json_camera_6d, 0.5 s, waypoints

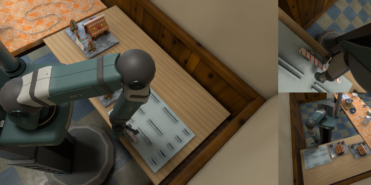R -70 202 986, 40 4 92, -66 70 26, 17, tips 14 16 124, 19 51 108, 6 43 75. Base. Camera 998, 8 -45 -89
{"arm": {"position": [-0.070, 0.202, 0.986], "rotation": [0.635, 0.711, -0.302, -0.664, 0.702, 0.258], "gripper": 0.017, "thumb": [0.014, 0.016, 0.124], "index": [0.019, 0.051, 0.108], "middle": [0.006, 0.043, 0.075]}, "base": [0.000, 0.000, 0.000]}

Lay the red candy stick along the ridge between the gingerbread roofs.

{"arm": {"position": [-0.070, 0.202, 0.986], "rotation": [0.635, 0.712, -0.302, -0.664, 0.702, 0.258], "gripper": 0.008, "thumb": [0.014, 0.025, 0.124], "index": [0.019, 0.052, 0.108], "middle": [0.006, 0.044, 0.074]}, "base": [0.000, 0.000, 0.000]}
